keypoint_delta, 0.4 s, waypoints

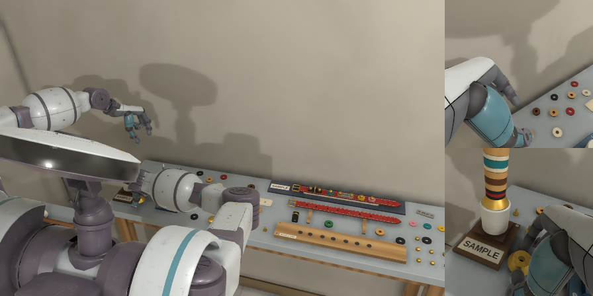R -428 1105 1256, -36 93 7, 26 3 96, 23, tips 25 28 133, 25 87 135, 9 56 79. L -386 851 1365, 24 96 -15, -52 -1 -86, 29, tips 21 -24 153, 22 -92 155, 9 -54 93. Camera 1934, -4 57 82, 100 7 0

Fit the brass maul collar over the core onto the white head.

R500498500504500513496499484t500509497i501490497m500500500 L500501500502501503498501496t500500500i500500500m500500500
